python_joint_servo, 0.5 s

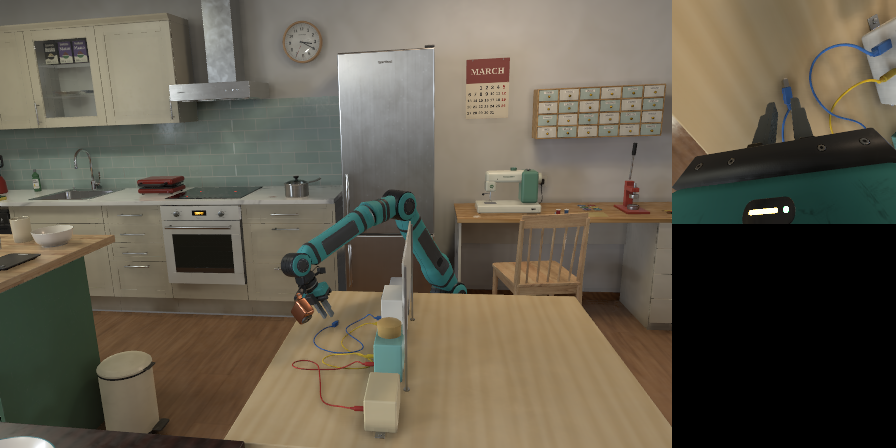R joints 23 31 77 11 97 -25, 804 -263 49, -32 34 -88, 4 94 35, 20. Base. Camera 2348 537 776, -88 -43 -22, -43 90 -4
arm.servo_j([0.393, 0.537, 1.345, 0.193, 1.701, -0.435])
arm.gripper.move(0.020)
base.move(0.000, 0.000, 0.000)

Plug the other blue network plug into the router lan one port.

arm.servo_j([0.386, 0.529, 1.410, 0.195, 1.651, -0.416])
base.move(0.000, 0.000, 0.001)
